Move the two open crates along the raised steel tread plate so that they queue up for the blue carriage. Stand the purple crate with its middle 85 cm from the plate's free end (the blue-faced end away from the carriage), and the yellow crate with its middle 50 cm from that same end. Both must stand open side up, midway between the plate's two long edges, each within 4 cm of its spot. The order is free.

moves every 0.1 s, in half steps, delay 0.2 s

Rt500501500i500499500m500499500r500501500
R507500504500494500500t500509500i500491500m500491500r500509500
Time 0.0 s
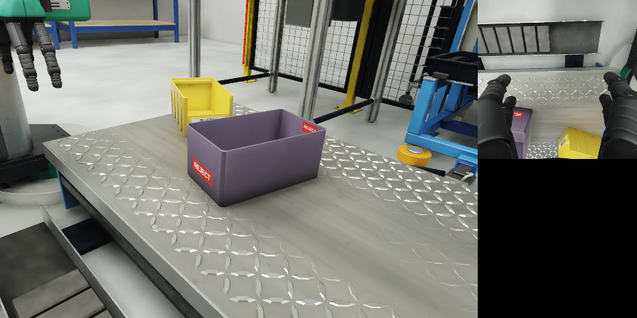C526 R407540402500600500430500571126t518426647i518574647m482574647r482426647e397478425

R519500507500484500500t500512500i500488500m500488500r500512500
R533500514501470502500t500511500i500489500m500489500r500511500
R547500518501460502500t500507499i500490499m500490499r500510499
R556500522502452501500t500506500i500489500m500489500r500511500
R563500526502444501500t500505500i500489500m500489500r500511500
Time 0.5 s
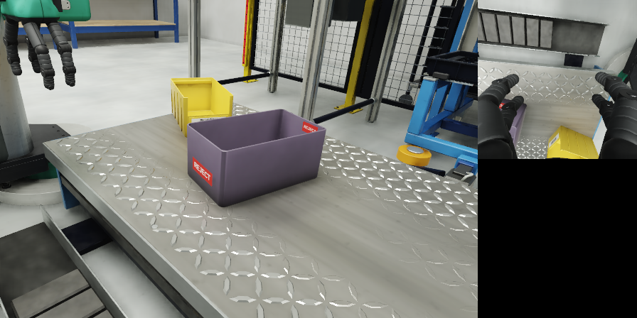C526 R414540405499600500416499555103t518440647i518559647m482559647r482441647e404478427

R568500528501440502500t500506500i500488500m500488500r500512500
R568500528501440502500t500507500i500489500m500489500r500511500
R568500528501440502500t500508500i500489500m500489500r500511500
R568500528501440502500t500509500i500488500m500488500r500512500
R570500528501440502500t500509500i500488500m500488500r500512500
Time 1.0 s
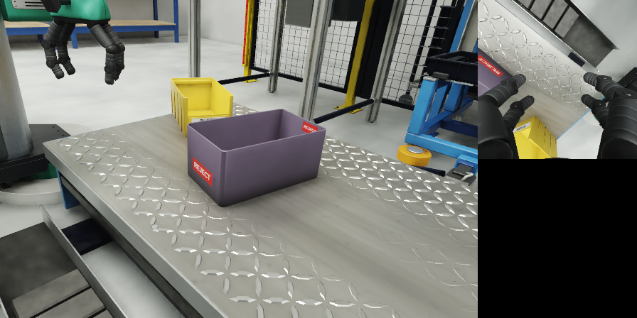C526 R433540412496600500400496501076t518450647i518542647m482542647r482458647e421478433

R570500528501440502500t500509500i500490500m500490500r500510500
R568500528501440502500t500511500i500495500m500495500r500505500
R566500529500440500500t500512500i500496500m500496500r500504500
R568500528498438501500t500503500i500494499m500494499r500506499
R570500528498438501500t500512497i500479494m500479494r500521494
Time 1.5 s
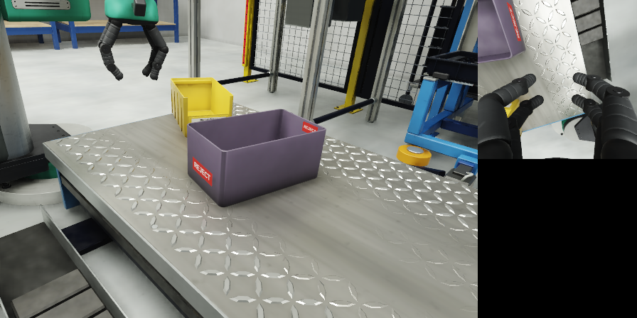C526 R452540420495600497417494445047t518467647i518529647m482529647r482471647e438478440

R570500528498440501500t500504499i500495499m500495499r500504499
R568500528498440501500t500513497i500488496m500488496r500512496
R566500529498440501500t500498502i500511503m500511503r500489503
R568500528498440501500
R568500528498440501500t500494502
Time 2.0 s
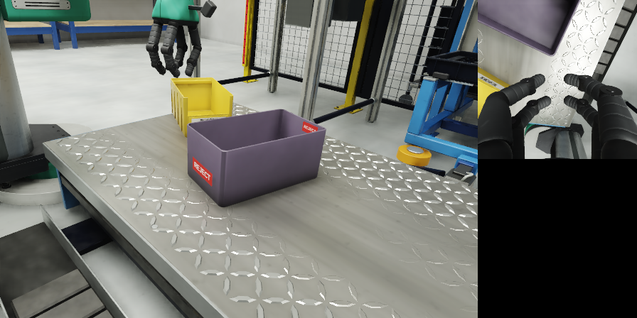C526 R472540428497600492462491408023t518478645i518516644m482516644r482483644e455478449

R568500528498438501500t500498500
R568500528499438498500i500502500m500502500
R568500528499440498500
R563500526498444499500
R557500523498450499500
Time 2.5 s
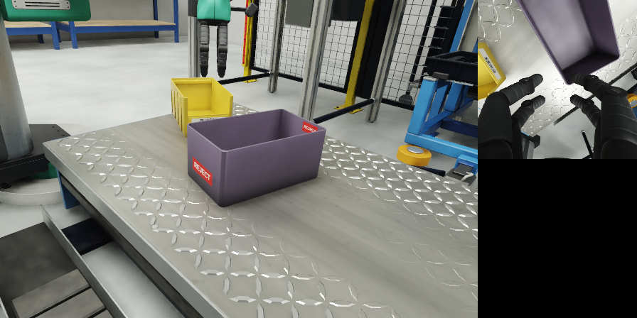C526 R491540436502599490520489403039t518472647i518527647m482527647r482473647e469478456

R545500518499460498500
R533500514500470500500
R521500509500480500500
hold
R501500502
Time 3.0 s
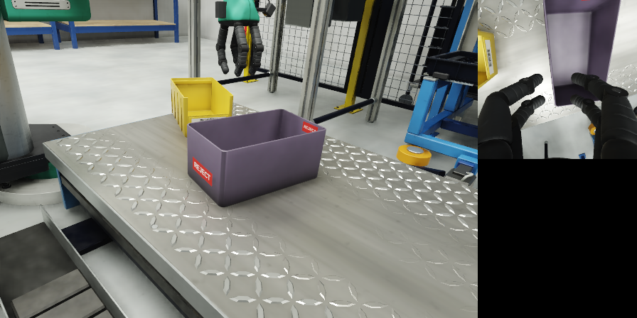C526 R503540440506599490552488416039t518472647i518528647m482528647r482473647e478478460

hold
R500500500
R500504500
R500518500e498518501
R500536500e500534500
R500548500e500542500
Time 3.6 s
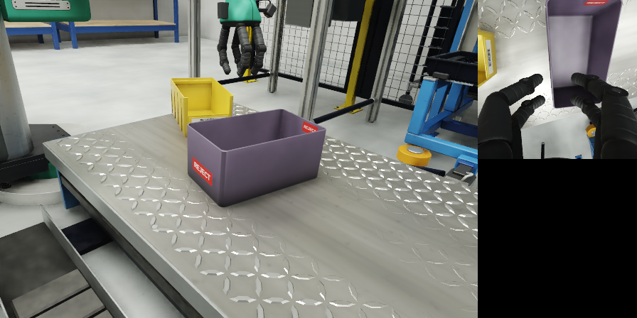C526 R503541441506599490553488416040t518472647i518528647m482528647r482473647e478480460

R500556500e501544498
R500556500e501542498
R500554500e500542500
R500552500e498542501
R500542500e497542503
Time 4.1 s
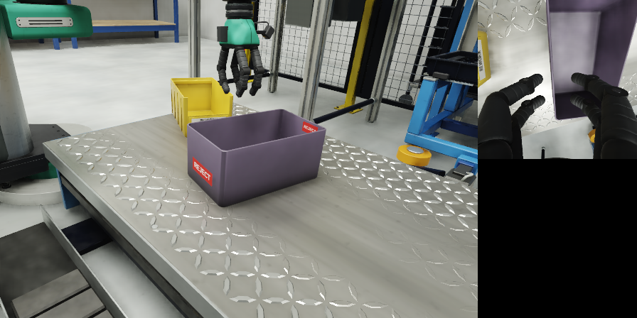C526 R503554441506599490553489416040t518472647i518528647m482528647r482473647e478493459

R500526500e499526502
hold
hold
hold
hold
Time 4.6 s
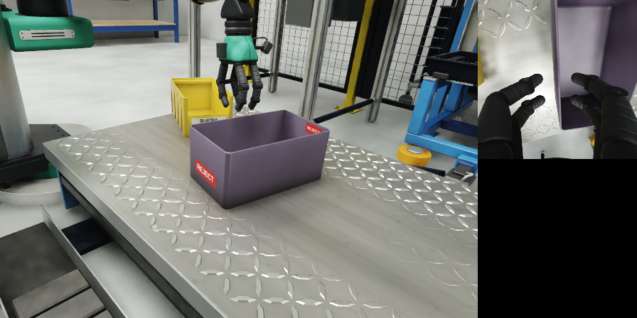C526 R503560441506599490553488416040t518472647i518528647m482528647r482473647e478498460

hold
R520500482500498500500
R539500462500496500500
R548500455500494500500
R545500460500494500500
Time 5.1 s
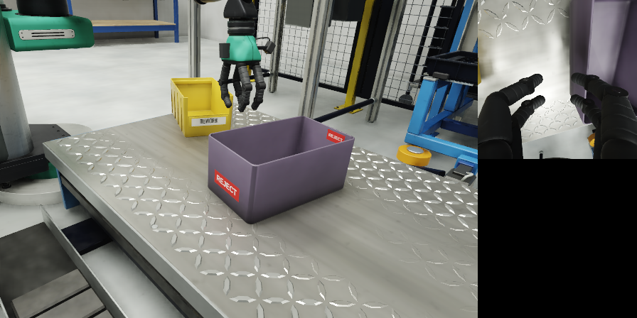C526 R507559437506599490554488417040t518472647i518528647m482528647r482473647e482498456

R526500476
R508500491
hold
hold
R503498497
R509500493498500499500
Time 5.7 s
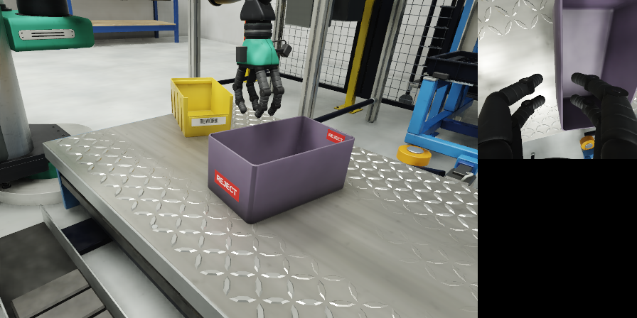C526 R513559431507599490556488418040t518472647i518528647m482528647r482473647e488498450

R510500491
R510500491
hold
hold
hold
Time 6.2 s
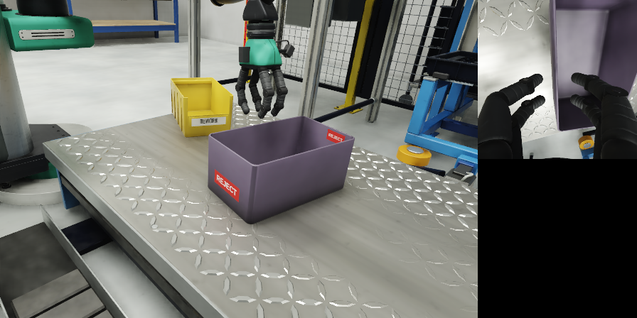C526 R516559429507599489556487418040t518472647i518528647m482528647r482473647e490498449

R500504500
R500516500e500516500
R500530500e500530500
R500544500e501538498
R500554500e501542498
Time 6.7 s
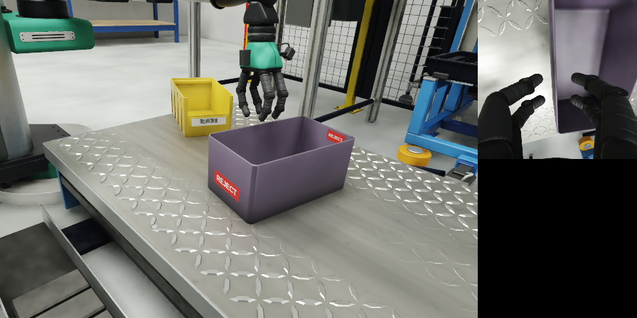C526 R516563429507599489556487418040t518472647i518528647m482528647r482473647e490502449

R500556500e501544498
R500556500e501542498
R500556500e501542498
R500554500e499542498
R500554500e500542500
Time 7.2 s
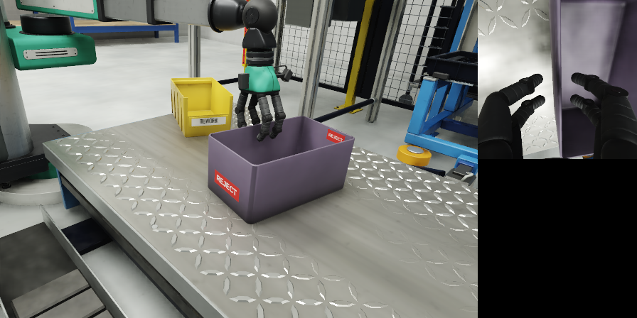C526 R516575429507599490556488418040t518472647i518528647m482528647r482473647e490514449

R500546500e498542501
R500532500e499532502
R500512500
hold
hold
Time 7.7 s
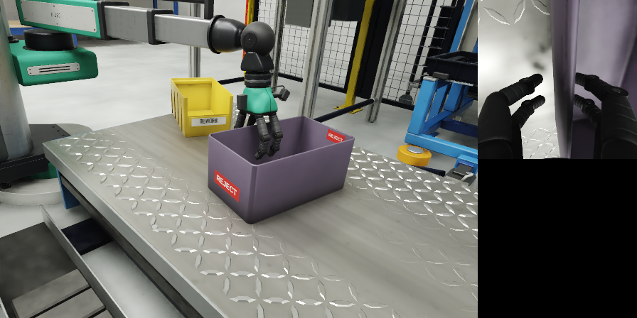C526 R516585429507599489556487418040t518472647i518528647m482528647r482473647e490524449

hold
Rt500502500i500497500m500497500r500503500
Rt500505500i500495500m500495500r500505500
Ri500495500m500495500r500505500
Rt500505500i500495500m500495500r500505500
Rt500505500i500495500m500495500r500505500
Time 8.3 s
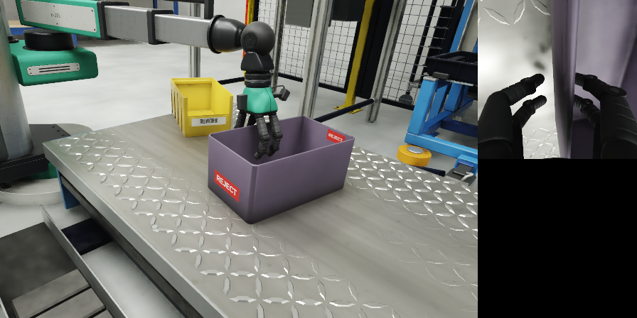C526 R516584429507599489556487418031t518477647i518524647m482524647r482477647e490523449

Rt500505500i500495500m500495500r500505500
Rt500505500i500495500m500495500r500505500
Rt500505500i500495500m500495500r500505500
Rt500505500i500495500m500495500r500505500
Rt500505500i500495500m500495500r500506500
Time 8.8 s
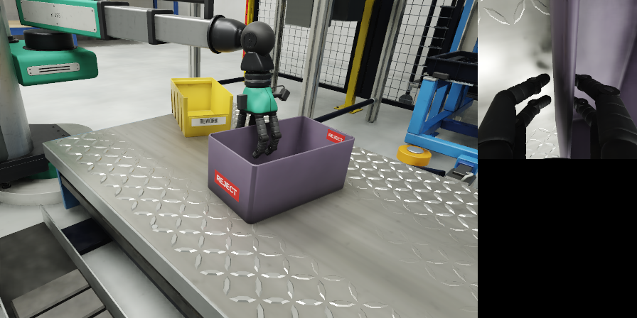C526 R516584429507599489556487418017t518484647i518517647m482517647r482484647e490523449

Rt500505500i500495500m500495500r500506500
Rt500505500i500495500m500495500r500506500
Rt500505500i500495500m500495500r500506500
Rt500505500i500495500m500495500r500506500
Rt500503499i500496498m500496498r500505498
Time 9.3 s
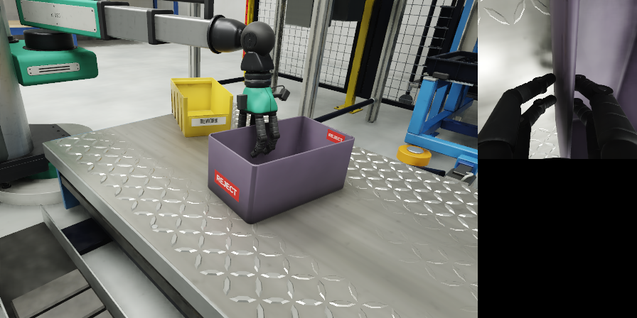C526 R516584429507599489556487418003t518492647i518510647m482510647r482491647e490523449

Rt500513492i500480489m500480489r500521488
Rt500523485i500466477m500466477r500534476
Rt500528481i500461471m500461471r500539470
Rt500526483r500538471
Rr500538472
hold
R500496500495500495500
R499492502485500490500
R497488503479500485500
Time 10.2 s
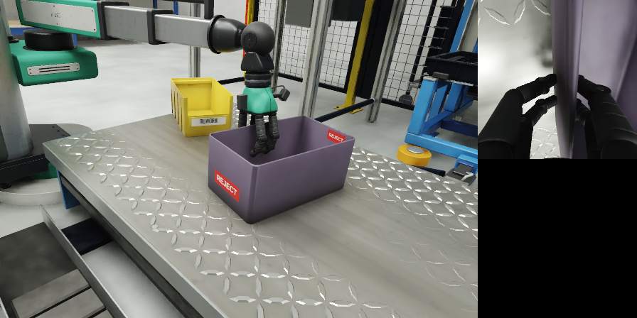C526 R516584429508599488556485418000t518495645i518508646m482508646r482495646e489523450

R499486502477500484500
R499482504477500484500
R499482502479500485500
R498486501487500491500
hold
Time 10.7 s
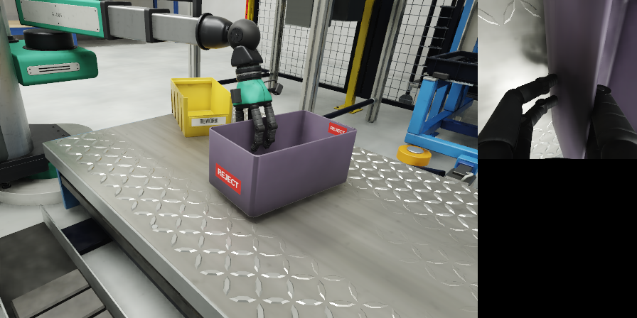C526 R516580429521593469552462423000t518495645i518508646m482508646r482495646e481523461

R500496500498500499500
R500498500497500497500
hold
hold
R514496490498500499500t500524485i500460471m500460471r500537473
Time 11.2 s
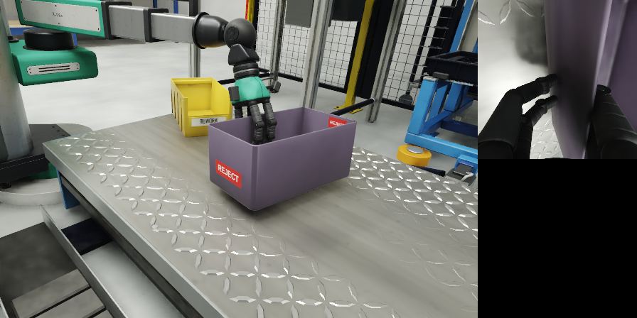C526 R516580429523592467552460424000t518495645i518508646m482508646r482495646e480523462

R529496479
R545498467
R558498456
R570498447
R577498443
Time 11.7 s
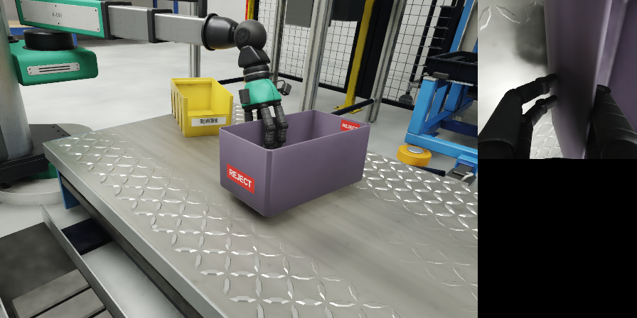C526 R525580422523591467552460425000t518495645i518508646m482508646r482495646e490523455

R581496440
R581496440
R581496440
R581496440
R581496440
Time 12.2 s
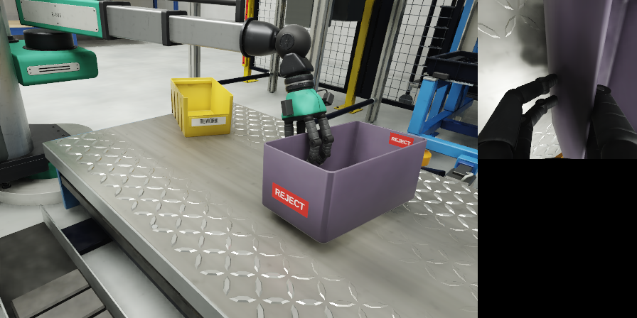C526 R547580405523591467552460425000t518495645i518508646m482508646r482495646e512523438

R579496442
R572496446
R562498453
R546500464500500500500
R530502475503500503500i500460470m500460470r500536474
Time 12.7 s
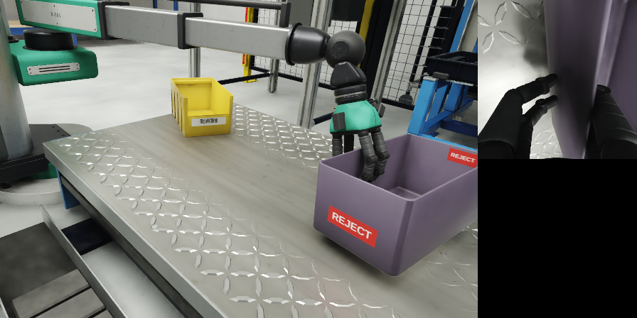C526 R568580389523592467552460424000t518495645i518508646m482508646r482495646e533523423

R515506487507500504500
R505510496512500507500
R502510499513500509500
R501510498515500510500
R501510498518500513500
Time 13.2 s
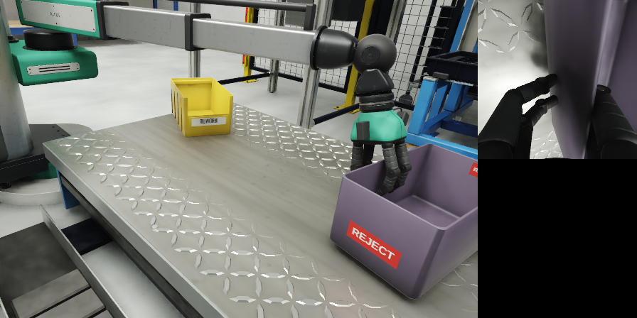C526 R572582386516596476554471421000t518495645i518508646m482508646r482495646e541523414

R501508498518500513500
R500504500513500509500
hold
hold
hold
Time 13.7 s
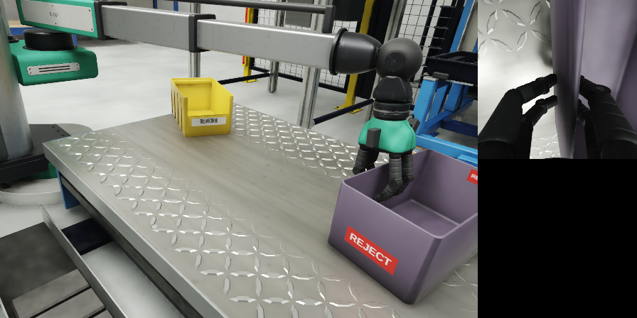C526 R572584386507599489556487418000t518495645i518508646m482508646r482495646e547523406

R500500500502500501500t500518490i500468479m500468479r500529482
Rt500506497i500488495m500488495r500511495
R502500499500500500500t500499500i500501500m500501500r500499500
Rt500498500i500502500m500502500r500499500
R500500500t500498500i500503500m500503500r500498500
Rt500497499i500503499m500503499r500497499
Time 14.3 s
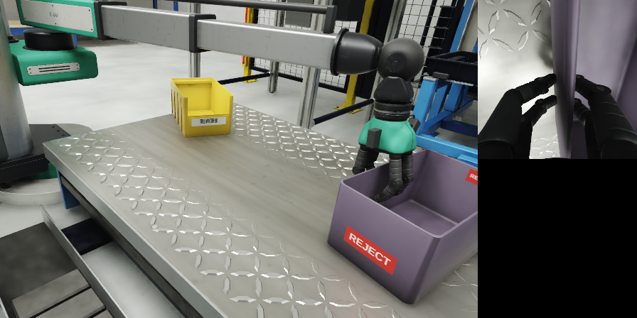C526 R572584386507599490556488418002t518492646i518510647m482509647r482492647e547523406

Rt500488500i500512500m500512500r500486499
Rt500488501r500487500
Rt500491501
hold
Rt500498500
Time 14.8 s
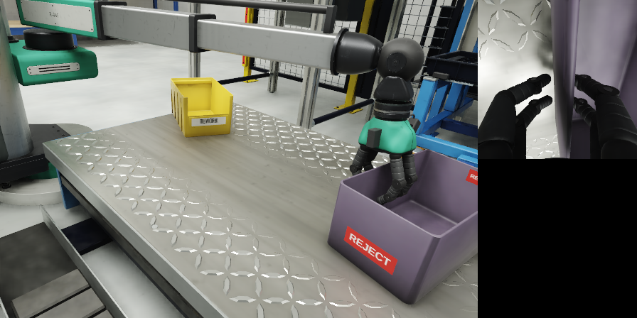C526 R572584386507599490556488418025t518480646i518520646m482520646r482480646e547523406

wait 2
Rr500499500
hold
R500500500
R500492500e500492500
R500478500e500478500
R500462500e498464501
R500450500e499458502
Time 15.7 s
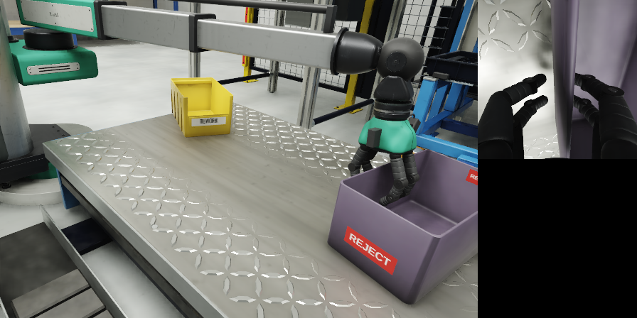C526 R572583386507599490556488418029t518477646i518523647m482522646r482477646e547521406

R500444500e497456503
R500442500e497458503
R500444500e499458502
R500444500e500458500
R500446500e500458500
